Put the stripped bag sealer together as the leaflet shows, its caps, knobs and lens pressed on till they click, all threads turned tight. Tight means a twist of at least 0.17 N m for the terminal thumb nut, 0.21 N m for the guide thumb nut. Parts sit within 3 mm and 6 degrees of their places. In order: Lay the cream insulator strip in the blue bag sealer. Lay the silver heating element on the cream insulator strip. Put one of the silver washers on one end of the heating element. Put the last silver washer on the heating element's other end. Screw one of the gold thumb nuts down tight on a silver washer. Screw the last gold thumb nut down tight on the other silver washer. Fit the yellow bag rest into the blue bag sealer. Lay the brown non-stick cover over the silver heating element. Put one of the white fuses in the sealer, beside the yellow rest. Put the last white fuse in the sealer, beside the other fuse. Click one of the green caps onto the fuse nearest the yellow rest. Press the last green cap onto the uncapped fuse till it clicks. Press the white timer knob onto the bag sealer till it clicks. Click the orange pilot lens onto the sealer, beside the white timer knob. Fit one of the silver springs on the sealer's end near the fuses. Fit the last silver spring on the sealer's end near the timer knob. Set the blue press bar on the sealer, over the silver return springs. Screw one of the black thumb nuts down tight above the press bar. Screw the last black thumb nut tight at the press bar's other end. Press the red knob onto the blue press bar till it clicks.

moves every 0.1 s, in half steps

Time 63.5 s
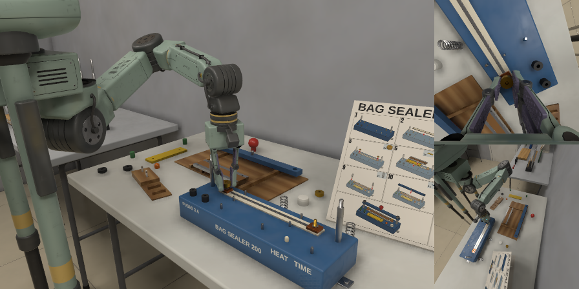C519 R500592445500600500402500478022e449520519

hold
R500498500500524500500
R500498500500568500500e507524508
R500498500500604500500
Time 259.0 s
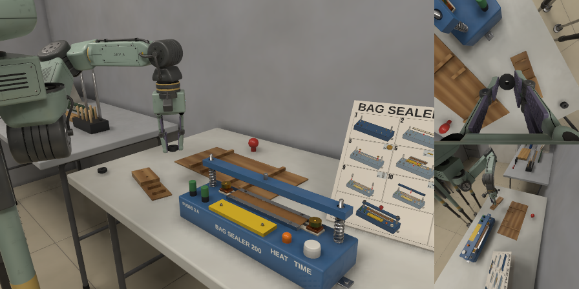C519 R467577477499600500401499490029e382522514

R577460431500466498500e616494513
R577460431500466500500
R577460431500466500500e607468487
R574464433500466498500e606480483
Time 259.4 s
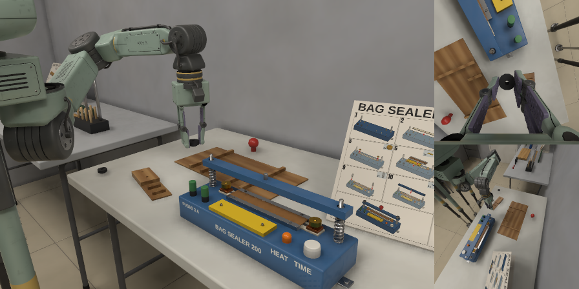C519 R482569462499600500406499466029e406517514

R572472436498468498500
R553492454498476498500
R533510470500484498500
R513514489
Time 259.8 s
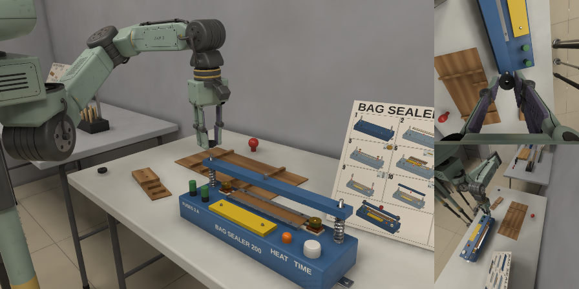C519 R492568454500600501412500452029e421514509

hold
R500502502498500500500
hold
hold
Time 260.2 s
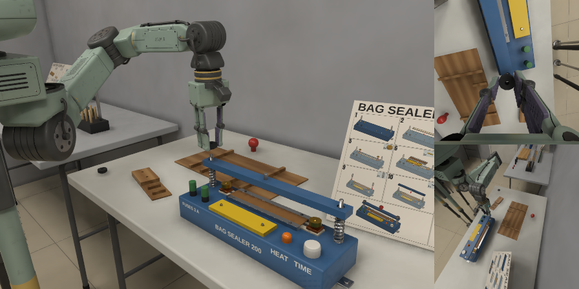C519 R492569454500600500413500452029e421514509

hold
hold
R498512500
R498522500
R500524500
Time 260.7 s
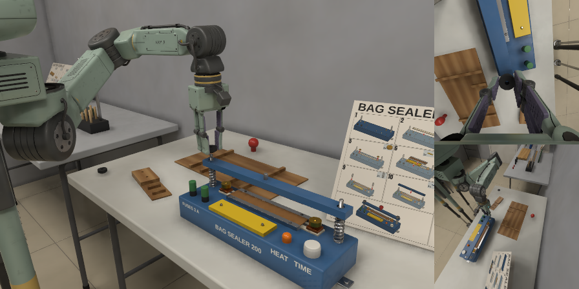C519 R492572454500600500413500452029e421515510

R502520500
R500518500
R500518500
hold
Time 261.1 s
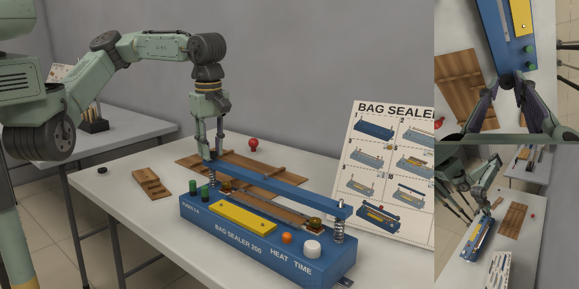C519 R492575454500600500412500452029e422517511

R500504500
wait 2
R500502500
R498502500500508500500
R498502500500546500500
R498502500500588500500e513538513
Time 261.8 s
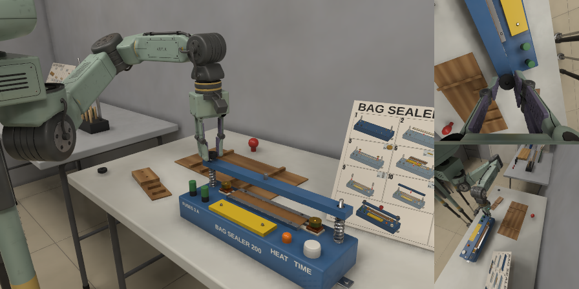C519 R492575454500600500407500462029e422519511

R498502500500612500500
R498502500500616500500
R498502500500618500500e518552512
R498502500500618500500
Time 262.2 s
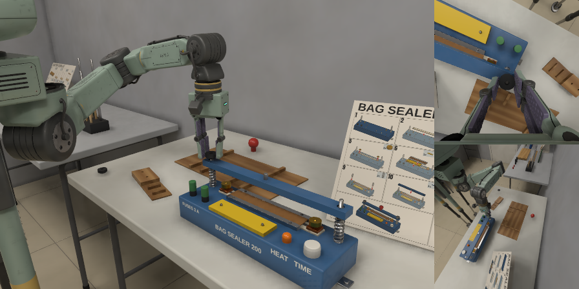C519 R492575453500600500413500550029e426529514

R500502500500618500500e505516503
R500502502500616500500e502508502
R500502502500618500500e496496501
R500502502500618500500e500506502
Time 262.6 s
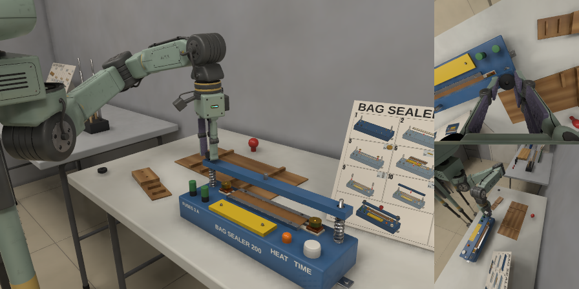C519 R492575453500600500478500597029e427531514

R500502502500620500500e496494499
R500502502500618500500e502506500
R500502502500618500500e498498500
R502502500500618500500e502504500
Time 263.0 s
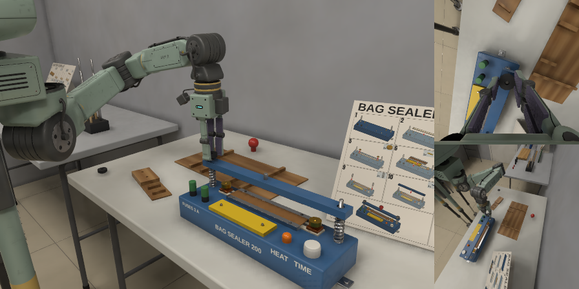C519 R492575453500600500556500583029e427531514

R502502500500616500500e498494500
R502502500500620500500e502504500
R502502500500618500500e498496500
R502502500500620500500e502506500
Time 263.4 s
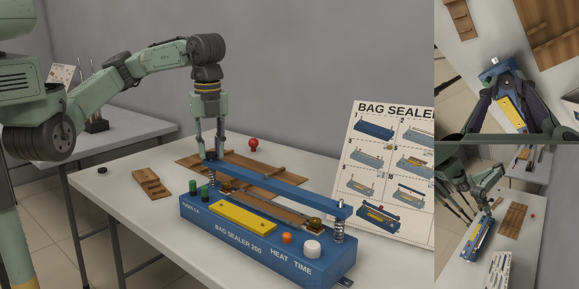C519 R492575454500600500599500514029e427531514

R502502500500618500500e498496500
R502502500500616500500e502504500
R502502498500616500500e498494500
R502502498500618500500e504506501
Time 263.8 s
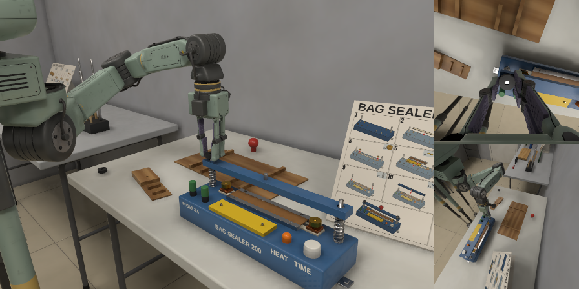C519 R492575454500600500577500436029e427531514

R500502498500616500500e502504500
R500500498500616500500e504508501
R500500498500618500500e500498500
R500500498500616500500e502502500
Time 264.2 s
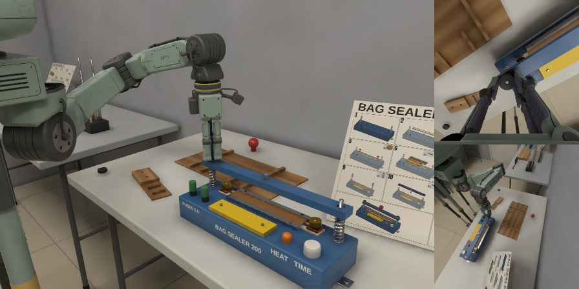C519 R492575454500600500505500400029e427532515

R500500498500618500500e508518502
R500500498500608500500
R500500498500574500500e512526503
R498500498500530500500
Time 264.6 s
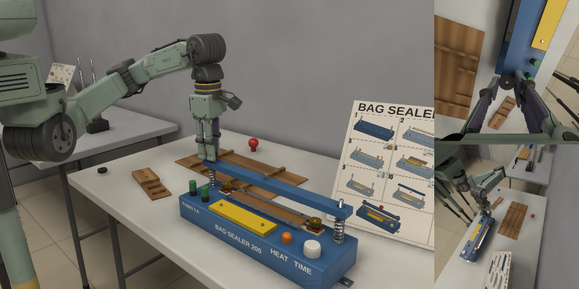C519 R492575454500600500446500416029e429537515

hold
hold
R498500498500500500510
R498500498500500500507
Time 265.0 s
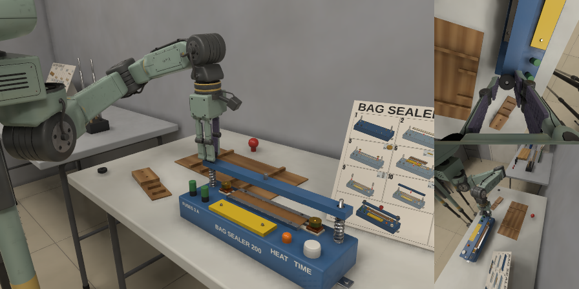C519 R492575454500600500445500416032e429536515

hold
hold
R502500502500492500500
R502500500500454500500
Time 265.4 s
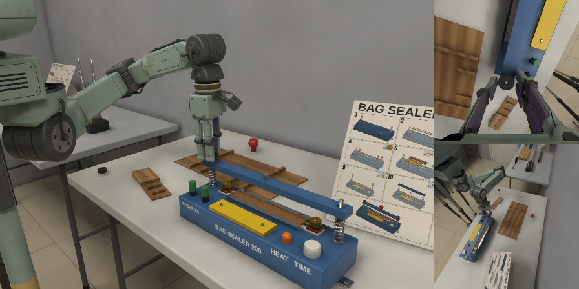C519 R492575454500600500449500414036e429536515

R500500500500410500500e487464495
R500500500500388500500
R500500502500386500500e479450491
R500500500500382500500
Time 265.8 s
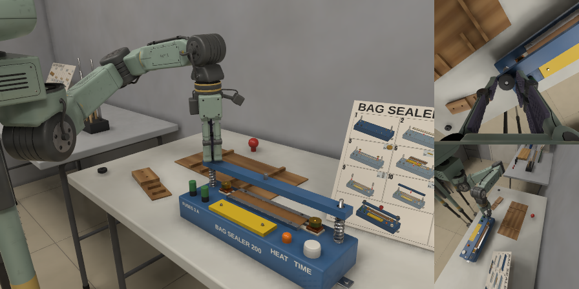C519 R492576454500600500513500401036e426529514

R500498500500382500500e478448489
R500500500498384500500e489478495
R500500500498384500500e494492499
R500500500500384500500e502506502
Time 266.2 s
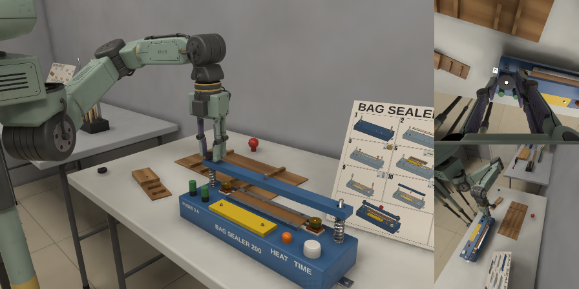C519 R492575454500600500583500444036e424522513

R500500500500384500500
R500500500500382500500e500500500
R500500500500384500500e503508503
R500500500500382500500e504506501
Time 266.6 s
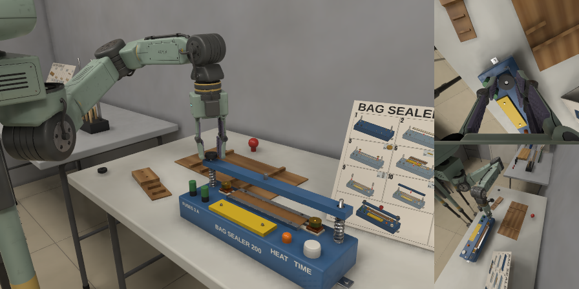C519 R492575454500600500595500532036e424523513

R500500500500382500500e500500500
R500500500500382500500e498494498
R500500500500384500500e502504500
R500500500500386500500
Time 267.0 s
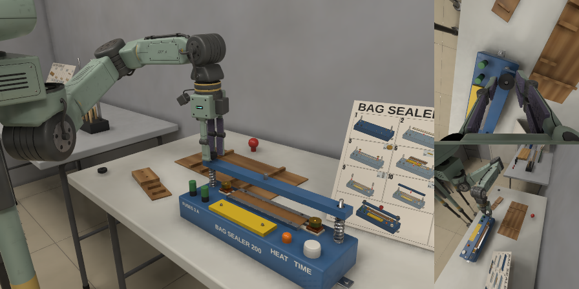C519 R492575454500600500540500592036e424522512

R500500500500384500500e502502500
R500500500500384500500e502502500
R500500500498384500500e503510503
R500500500500382500500e498496500
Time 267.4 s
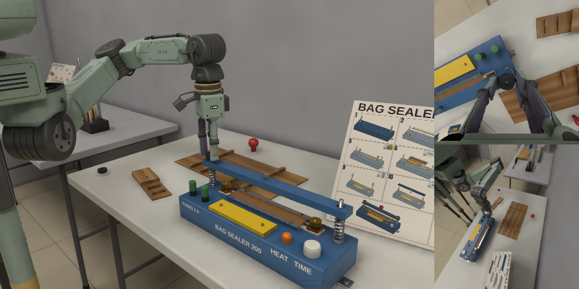C519 R492575454500600500460500592036e424522513

R500500500500382500500e500500500
R500500500500384500500e502504500
R500500500500384500500e500502500
R500500500500384500500e500500500
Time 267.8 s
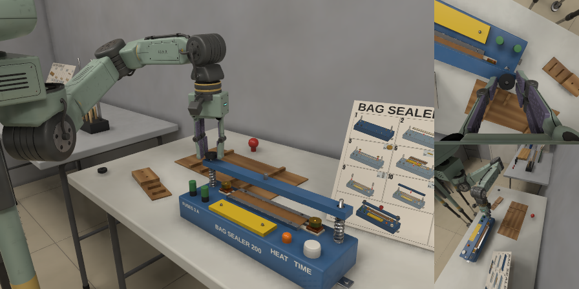C519 R492575454500600500405500532036e424522512

R500500500500384500500e496494499
R500500500500384500500
R500500500500390500500
R500500500500428500500
